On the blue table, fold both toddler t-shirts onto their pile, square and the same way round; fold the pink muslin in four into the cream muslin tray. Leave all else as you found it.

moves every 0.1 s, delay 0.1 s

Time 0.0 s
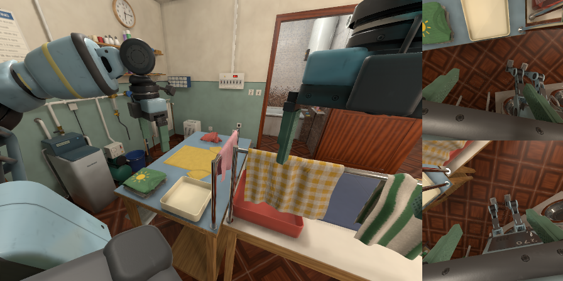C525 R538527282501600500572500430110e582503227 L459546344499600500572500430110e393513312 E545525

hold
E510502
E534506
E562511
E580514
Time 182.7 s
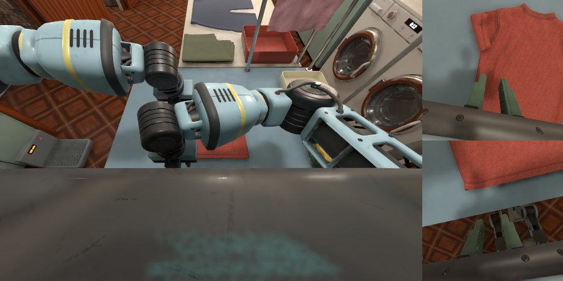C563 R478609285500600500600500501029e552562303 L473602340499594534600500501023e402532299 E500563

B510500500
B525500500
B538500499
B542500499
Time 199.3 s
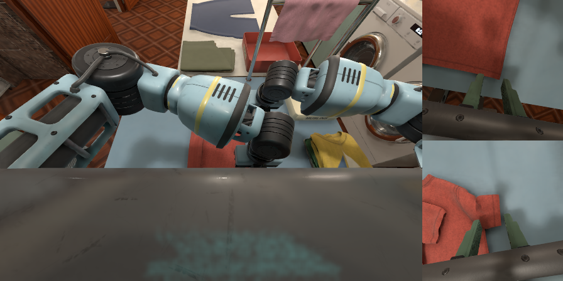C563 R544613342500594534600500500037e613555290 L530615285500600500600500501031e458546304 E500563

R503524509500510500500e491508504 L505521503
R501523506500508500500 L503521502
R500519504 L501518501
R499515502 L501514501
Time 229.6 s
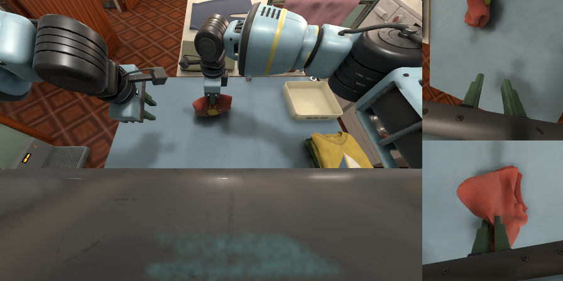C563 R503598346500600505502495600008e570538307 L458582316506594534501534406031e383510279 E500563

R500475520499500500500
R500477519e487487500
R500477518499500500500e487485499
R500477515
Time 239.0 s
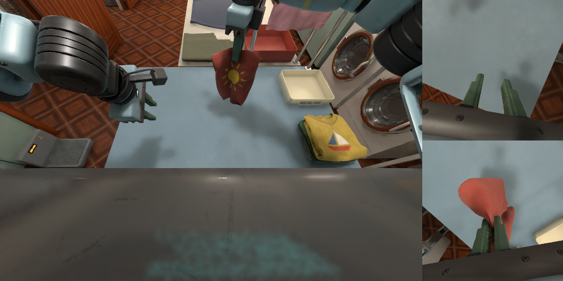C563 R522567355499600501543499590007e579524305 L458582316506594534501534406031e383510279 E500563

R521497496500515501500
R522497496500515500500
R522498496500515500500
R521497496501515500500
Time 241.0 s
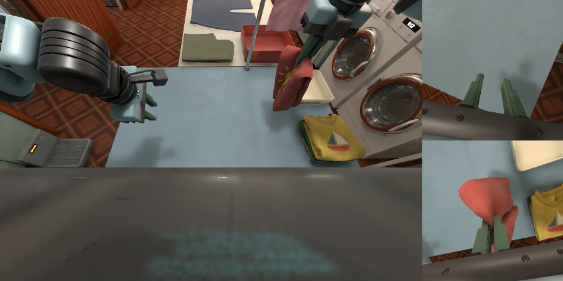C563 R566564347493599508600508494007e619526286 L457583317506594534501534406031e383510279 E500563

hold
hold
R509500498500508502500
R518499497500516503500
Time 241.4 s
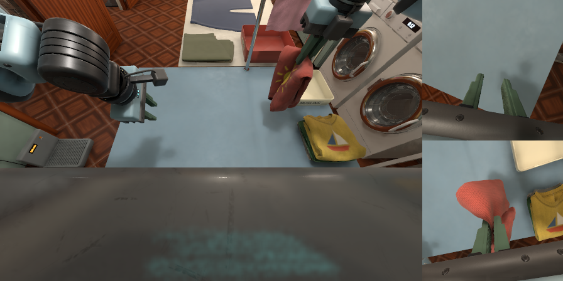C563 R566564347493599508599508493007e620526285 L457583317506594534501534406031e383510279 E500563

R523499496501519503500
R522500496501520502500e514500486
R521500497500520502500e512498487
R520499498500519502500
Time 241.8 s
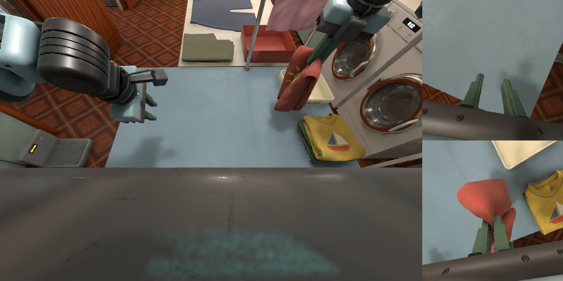C563 R574564345491599511594512469007e625526280 L457582317506594534501534406031e383510279 E500563

R520498498501518502500
R519500498502516501500
R519501498503515501500
R518500498503515501500
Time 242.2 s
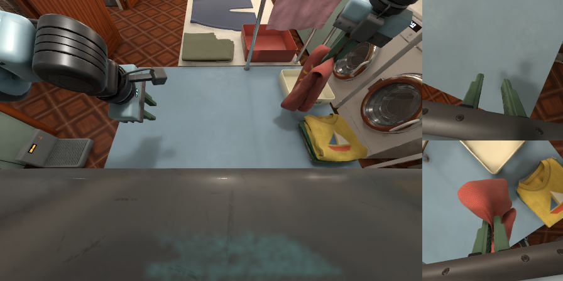C563 R583563344492599515583515446006e629526274 L457582316506594534501534406031e383510279 E500563

R518500499502515501500
R518500499502515501500
R518500499502515501500
R518500499503515501490
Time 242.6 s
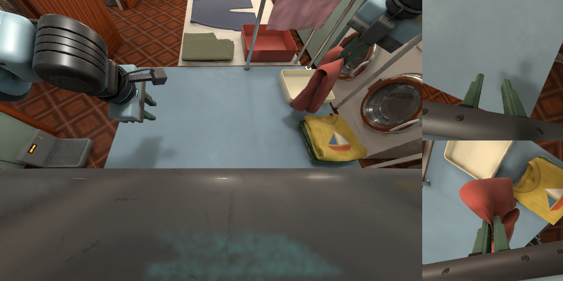C563 R592563343494598520566519427006e634528268 L458582316506594534501534406031e383510279 E500563

R517500499503515501500
R517501498502515501500
R517501498502515501500e506499490
R516500499502515501500
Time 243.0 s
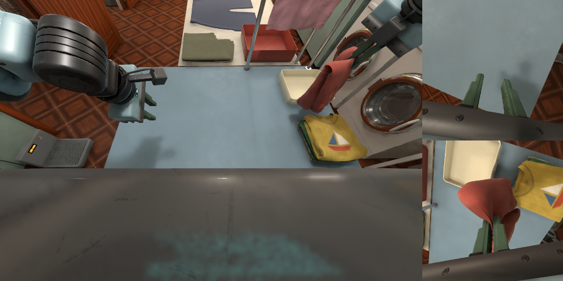C563 R599564342498597525548523415005e637528263 L458582316506594534501534406031e383510279 E500563

R516499500503515501500
R516501500503515501500
R515501499502515501500
R515500499502515501500
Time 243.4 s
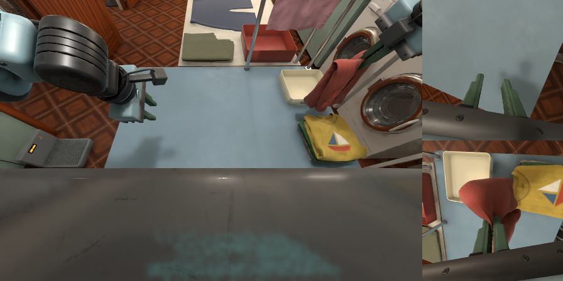C563 R606564342502596529528527408005e639529260 L458582316506594534501534406031e383510279 E500563

R514500500502515501500
R514501500503515501500
R511501500502512500500
R508500500501508500500
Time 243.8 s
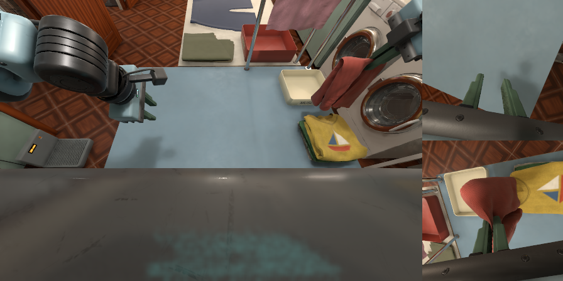C563 R611564342506595530509530405005e640530258 L458582316506594534501534406031e383510279 E500563

R504499500501505500500
hold
R500500500
hold
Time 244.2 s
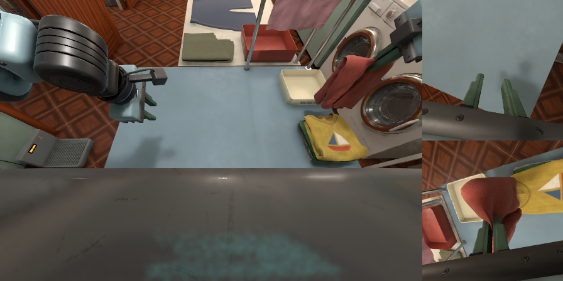C563 R614564342509595531501531405005e640530257 L458582316506594534501534406031e383510279 E500563

hold
hold
hold
hold
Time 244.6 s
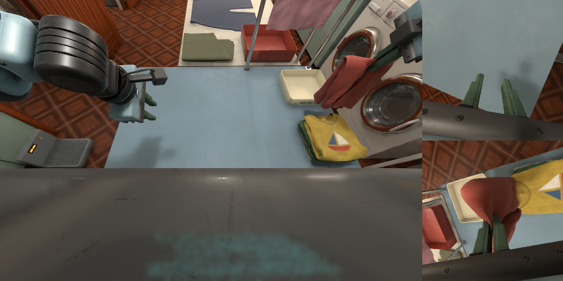C563 R614564342509595531501531405005e640530257 L458582316506594534501534406031e383510279 E500563

hold
hold
hold
hold
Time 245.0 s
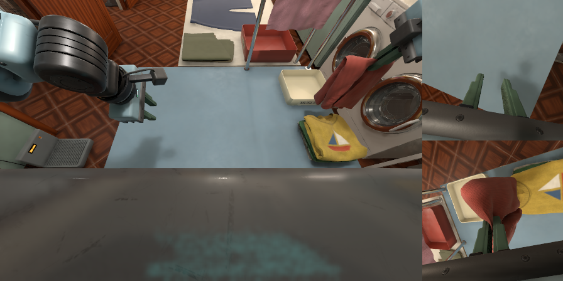C563 R614564342509595531501531405005e640530257 L458582316506594534501534406031e383510279 E500563

hold
hold
hold
hold
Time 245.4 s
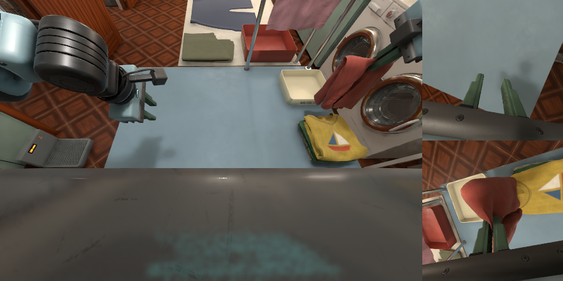C563 R614564342509595531501531405005e640530257 L458582316506594534501534406031e383510279 E500563

hold
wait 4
R500502501501500501500
R501505503
R501508503502500501500
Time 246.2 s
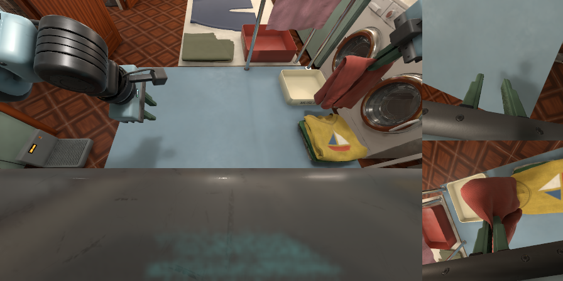C563 R614565342508594532501532405005e640531257 L458582316506594534501534406031e383510279 E500563

R501511503504500501500
R501514501504500501500
R500517500504499501500
R500519497504499502500
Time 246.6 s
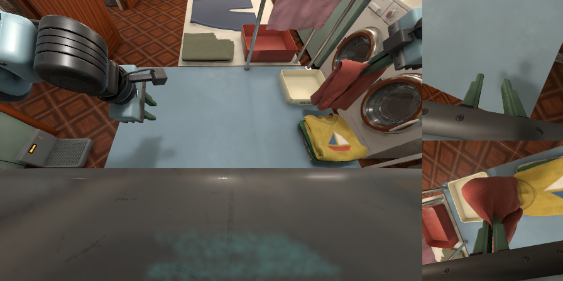C563 R614570343507593536501536407005e642533254 L458582316506594534501534406031e383510279 E500563

R500519494504500502500
R500516491504500501500
R500512488504500500500
R501509482504500501500
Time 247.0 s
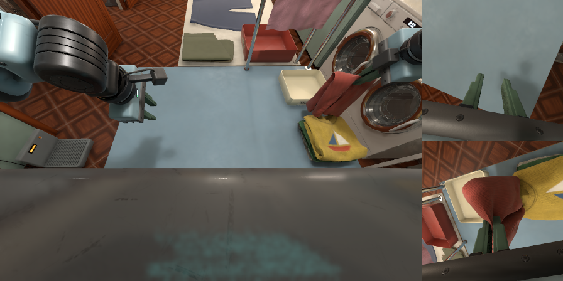C563 R614577341505591541501541409005e643535250 L457582316506594534501534406031e383510279 E500563

R501508478504500501500
R501507475504500500500
R500507474504500500500
R500508475504500500500
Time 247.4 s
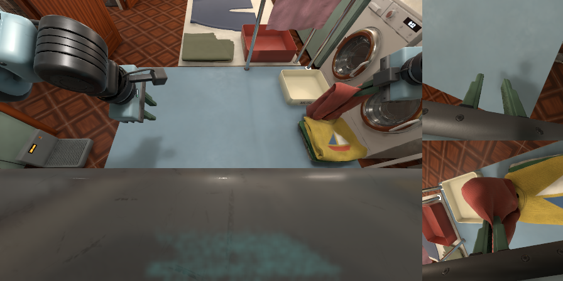C563 R614581331505588547501547412005e647538235 L457582316506594534501534406031e383510279 E500563

R500510476503500500500
R501510476503500500500
R501511476503500501500
R500512478504500501500e500505472
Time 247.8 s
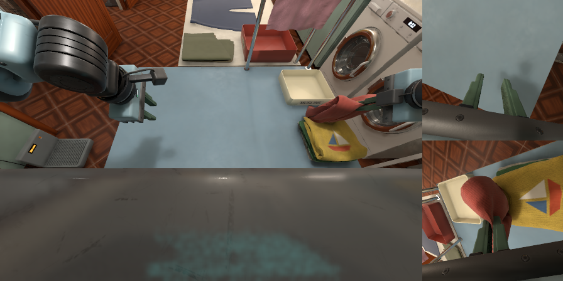C563 R614585320505586552501552414005e648539222 L457582316506594534501534406031e383510279 E500563

R500512480504500500500e499505473
R500513481503500500500e499505475
R501513482503500501500
R501515483503500501500
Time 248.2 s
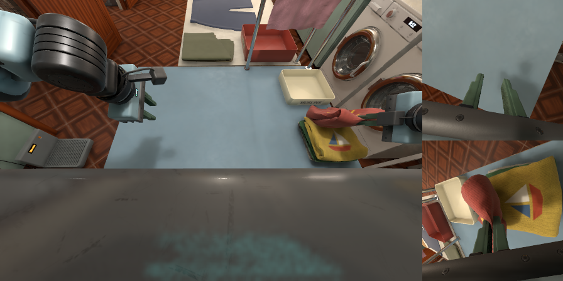C563 R614590312504583556501556417005e647541211 L458582316506594534501534406031e383510279 E500563

R500517483503500501500
R500517485504500501500
R501517486504500501500
R501519488504500500500
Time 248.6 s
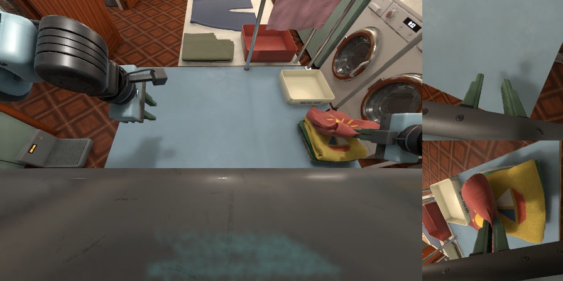C563 R614598305503580560501560420005e645541202 L458582316506594534501534406031e383510279 E500563

R500521489503500500500
R500519491503500500500
R500515493503500500500e497505492
R500512494
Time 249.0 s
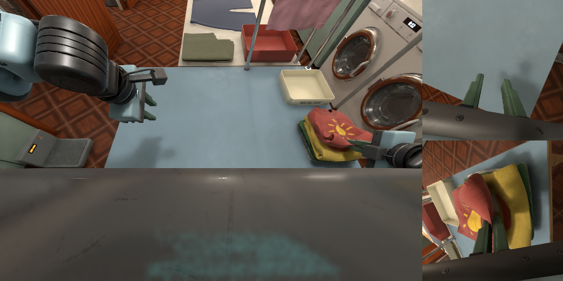C563 R615606301503577564501564423005e644542198 L458582316506594534501534406031e383510279 E500563

R500509495
R500506496
R501503498
hold
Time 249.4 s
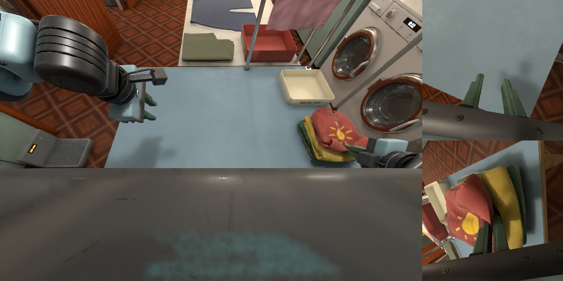C563 R614609299503576565501565424005e643542197 L457582316506594534501534406031e383510279 E500563

hold
hold
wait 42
R500500500500500500510
hold
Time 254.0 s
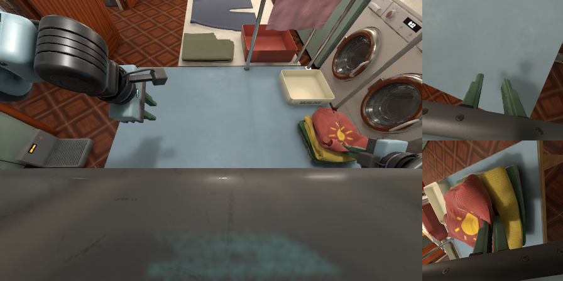C563 R615609299503576564501564423014e643542197 L458582316506594534501534406031e383510279 E500563

hold
R500499500500499501511
R500499499
R500499499500499501506
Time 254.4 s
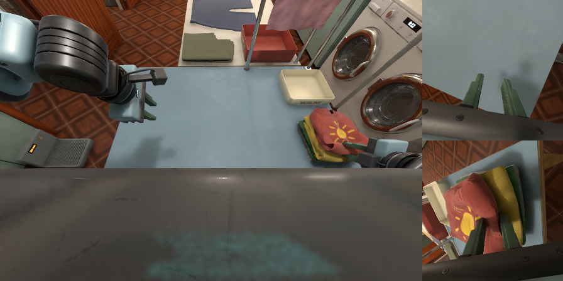C563 R615609298502577564501564423026e643542197 L458582316506594534501534406031e383510279 E500563

R500499499499500501500
R500500498497500500500
R500500495494499500500
R500500492492499500500
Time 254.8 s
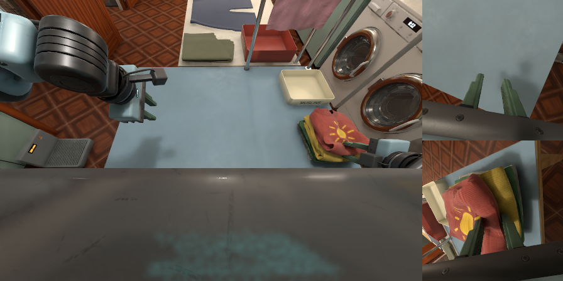C563 R615609297500579561501561421032e643541197 L458582316506594534501534406031e383510279 E500563

R500500490491500500500
R500500488491500501500
R500499487491499501500
R500499487491499500500
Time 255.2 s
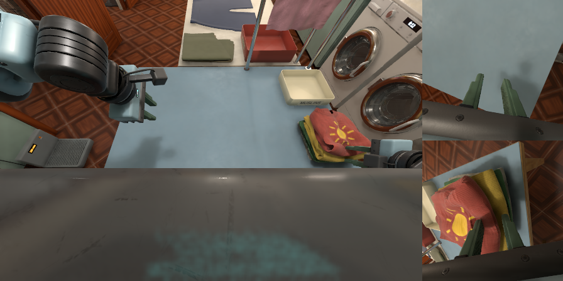C563 R615609293500586551501551414032e643539197 L458582316506594534501534406031e383510279 E500563

R500499488491500500500
R500499487491500500500
R500499486491500500500
R500498487491500500500
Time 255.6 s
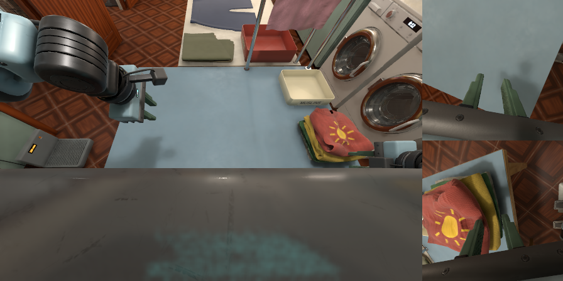C563 R615608287500592538501538408032e643537197 L458582316506594534501534406031e383510279 E500563

R500498490491500500500
R500496493491500500500
R500490497492499500500
R500483500493498500500
